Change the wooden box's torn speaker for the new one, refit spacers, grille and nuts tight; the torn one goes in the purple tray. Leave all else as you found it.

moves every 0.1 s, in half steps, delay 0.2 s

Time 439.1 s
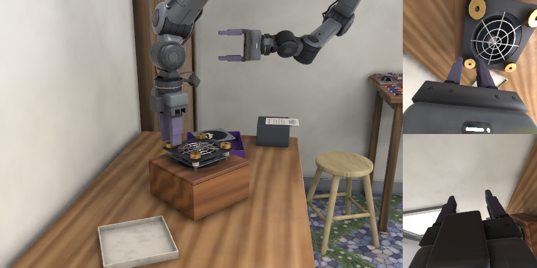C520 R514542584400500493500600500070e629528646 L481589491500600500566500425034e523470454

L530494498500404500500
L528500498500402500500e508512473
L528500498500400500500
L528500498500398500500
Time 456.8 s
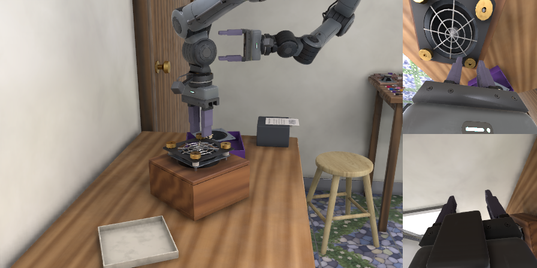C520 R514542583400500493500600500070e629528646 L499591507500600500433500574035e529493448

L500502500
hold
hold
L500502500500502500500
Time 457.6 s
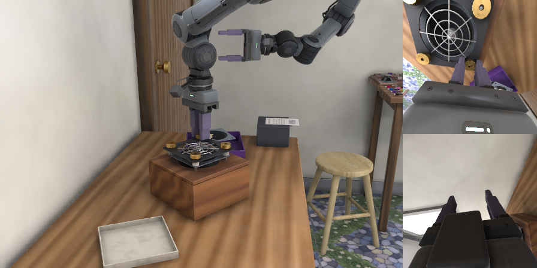C520 R514542583400500493500600500070e629528646 L499593507500600500444500583025e529492448

L500502500500606500500
L500502500500608500500
L500502500500610500500
L502500500500610500500
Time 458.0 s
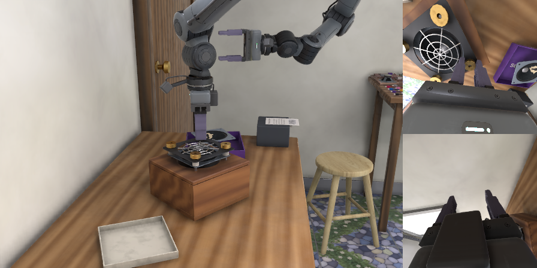C520 R514542583400500493500600500070e629528646 L498593507500600500517500599025e527487450

L500500498500608500500
L500500498500608500500e491470511
L500500498500610500500
L500500498500610500500
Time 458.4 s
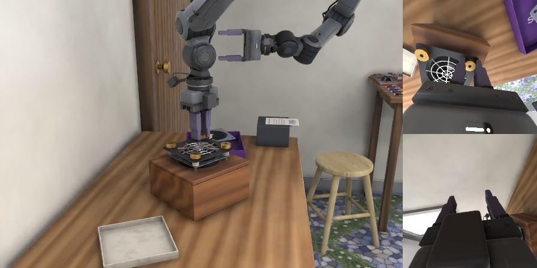C520 R514542584400500493500600500070e629528646 L498593507500600500584500554023e525482452

L500500500500612500500
L500500500500612500500e495486512
L500500500500610500500
L500500500502606500511
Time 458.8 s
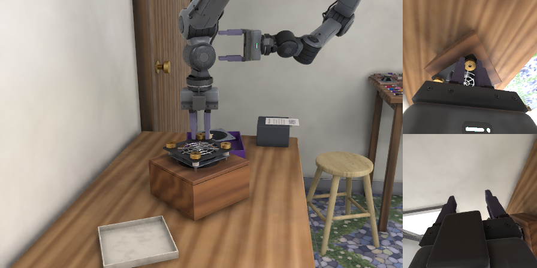C520 R514542584400500493500600500070e628528646 L498593507500600500597500474024e524477455

L502500502500582500500
L502500500500552500500
L500500500500526500500
hold
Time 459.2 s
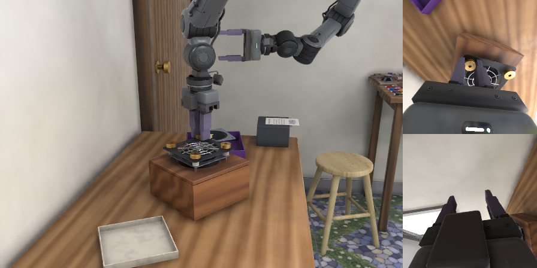C520 R514542584400500493500600500070e628528646 L499593507500600500564500424025e523473458

hold
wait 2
L500494500
L500488500500500500535
L500478500
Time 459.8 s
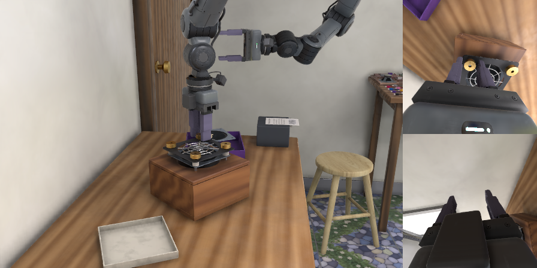C520 R514542583400500493500600500070e628528646 L498593507500600500562500421035e523473458

L502466498
L508438495500498500500
L521416488
L546424473500498500500
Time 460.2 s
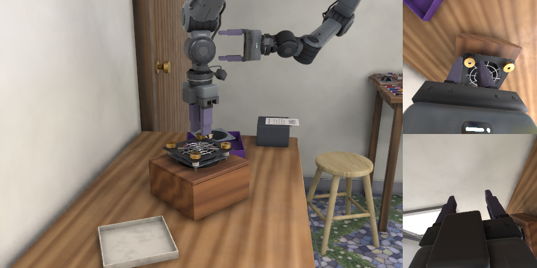C520 R514542584400500493500600500070e628528646 L499586507500600500562500421044e523467454

L567450463
L561476467500498498500
L542492477
L521500490
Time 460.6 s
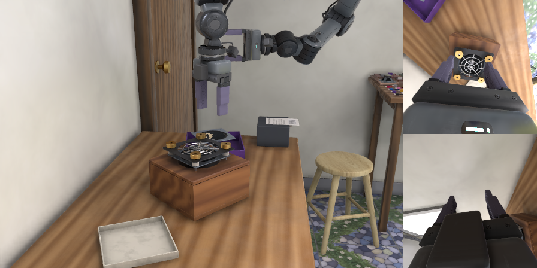C520 R514542583400500493500600500070e628528646 L510572500499600500563500422070e527459442

L506502496
hold
hold
hold
